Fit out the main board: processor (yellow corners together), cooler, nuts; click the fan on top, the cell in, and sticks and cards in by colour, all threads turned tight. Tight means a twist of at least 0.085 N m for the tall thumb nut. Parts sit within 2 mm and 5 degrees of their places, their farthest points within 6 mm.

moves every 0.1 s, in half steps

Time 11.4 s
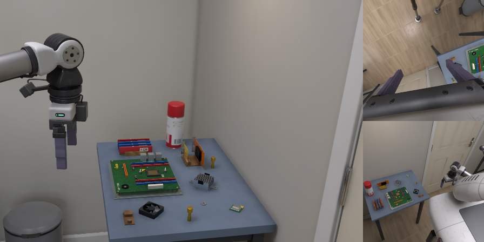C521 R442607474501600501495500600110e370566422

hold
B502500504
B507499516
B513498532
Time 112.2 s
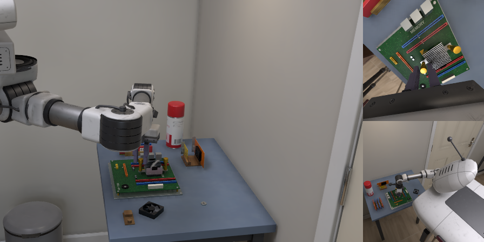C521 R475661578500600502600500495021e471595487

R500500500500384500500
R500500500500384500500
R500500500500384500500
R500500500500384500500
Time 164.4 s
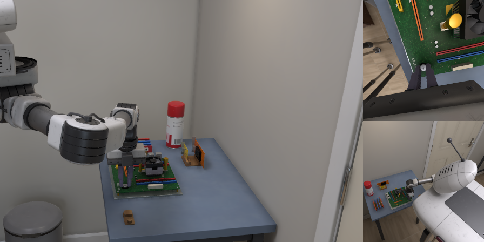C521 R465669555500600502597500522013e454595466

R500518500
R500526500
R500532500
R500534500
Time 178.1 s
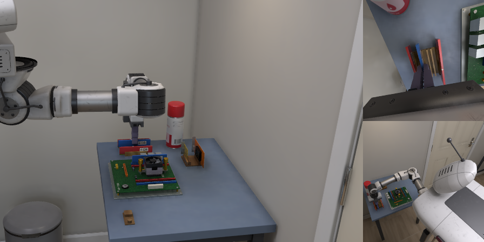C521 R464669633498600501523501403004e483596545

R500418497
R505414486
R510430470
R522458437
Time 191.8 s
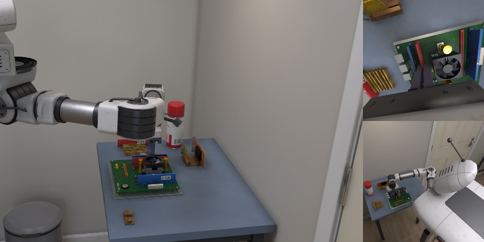C521 R482665593499600501523502403004e478595503

R500532500
R500534500
hold
hold
R500524500
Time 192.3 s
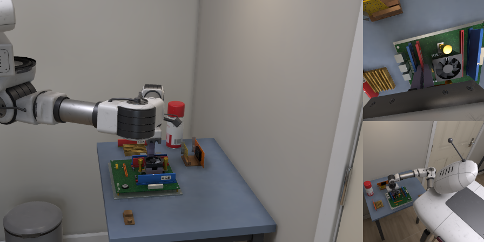C521 R482666593499600501523502403004e478596503

R499516502
R499506502
R499498502
R500496500
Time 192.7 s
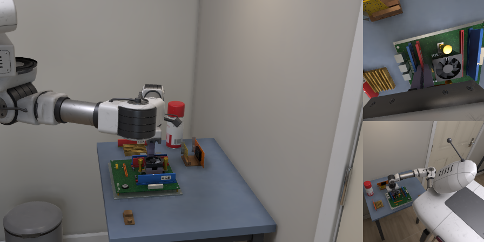C521 R482666593499600501523501403004e478595503

hold
hold
R500498500500500500510
R500500500500500500509
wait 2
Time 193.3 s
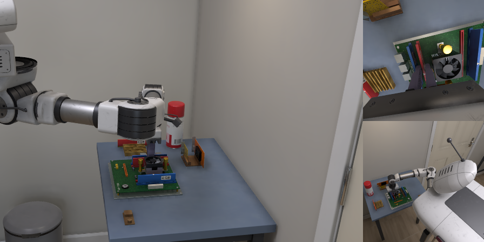C521 R482666593499600501523502403013e478595503

hold
hold
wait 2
R500486500
R500472500
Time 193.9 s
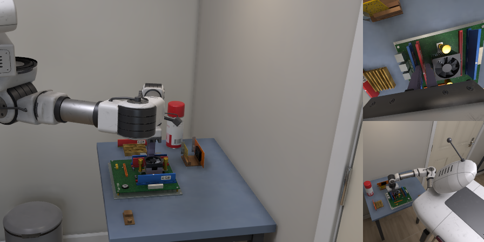C521 R482664593499600501523501403013e478595503

R498458503
R495456511
R486470537
R477490565
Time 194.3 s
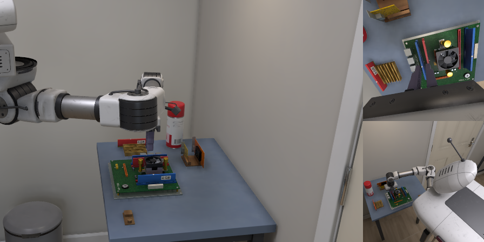C521 R480656598499600501523501403013e479590505

R464500593500498500500
R458502608
R455500616
R455502616
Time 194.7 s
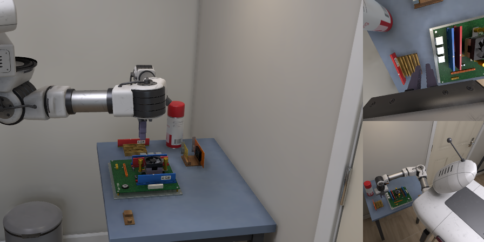C521 R471657620499600501524501403013e483590528

R457510610
R462518599
R475524568
R486526537
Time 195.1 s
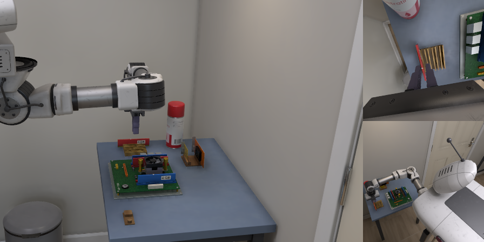C521 R465660637498600500524501403013e482593549

R495518514
hold
hold
hold
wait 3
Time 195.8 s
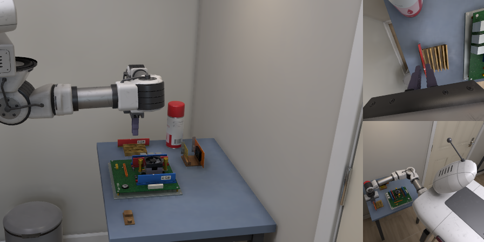C521 R464662639499600501524501403013e482594551

R497514498
R492530497
R494540498500502500500
R498536499
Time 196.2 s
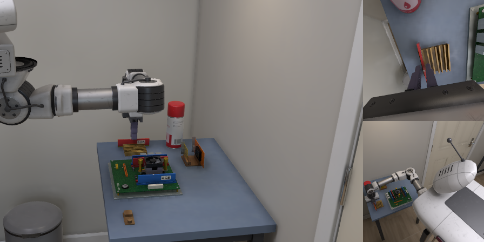C521 R463667639499600501523501403013e482596551

R500522500
R500508500
hold
R500500500500500500487
hold
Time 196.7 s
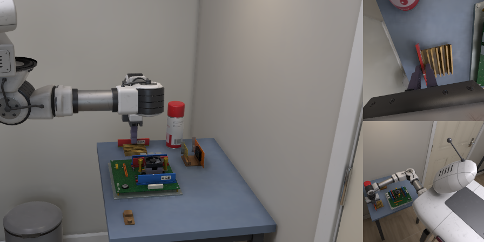C521 R463670639499600501523501403013e482598551

hold
hold
hold
hold
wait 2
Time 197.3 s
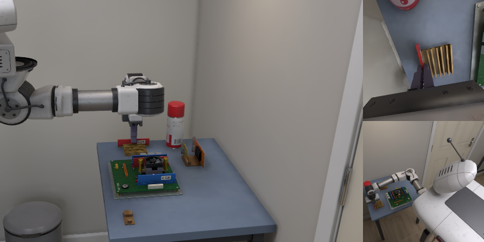C521 R463670639499600501523501403004e482598551

R500486500
R500468500
R500440500
R500418500
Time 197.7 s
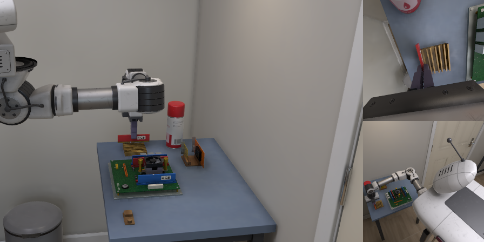C521 R463666639499600501523501403004e482594550

R501414496
R504430488
R515460459
R526484427500500503500
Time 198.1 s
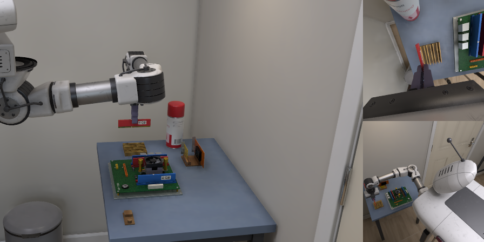C521 R464649635499600501523501403004e482587546

R536498400
R539500385
R541500379499500502500e493506378
R543500378498500503500e484508377
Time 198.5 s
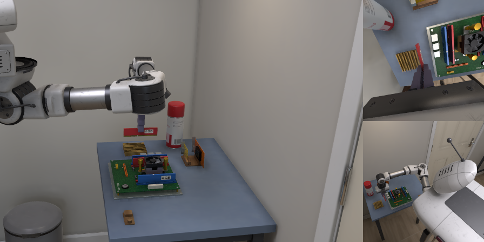C521 R472649612498600502523502403004e482587521

R543502378e474504379
R543500378e465502382
R543500378499500502500e457502386
R540500381e452506396
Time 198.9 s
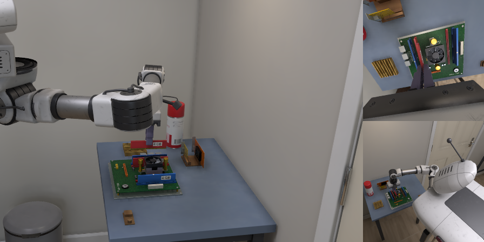C521 R481649586497600502523502403004e475588496

R535506394499500502500
R530516415
R518542449
R508564479
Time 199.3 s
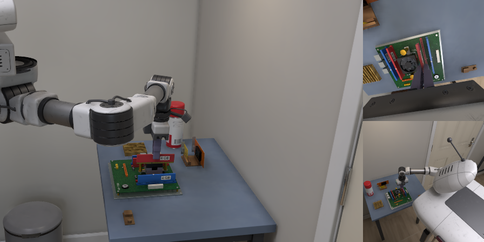C521 R487653568496600502523502403004e466590481

R501560496
R500540500
R500518500500500500500
hold
